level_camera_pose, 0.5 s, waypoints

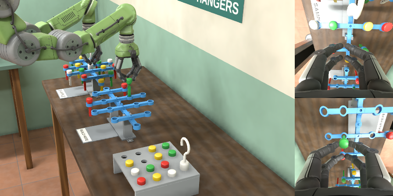R -83 564 1454, 0 100 0, -92 0 -38, 20, tips 18 -18 147, 18 18 146, -18 9 144, -18 -7 143. L -265 574 1690, -1 100 0, 92 1 39, 3, tips 18 9 147, 18 -9 147, -18 -10 147, -18 10 147. Base. Camera 1584, 0 41 91, 100 0 0
R479641613500600500408500462020t500500500i500500500m500500500r500500500 L434644672499600500592501539003t500500500i500500500m500500500r500500500 B500500500

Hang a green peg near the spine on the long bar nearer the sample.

R479653614500600500408500462005t500507498i500491497
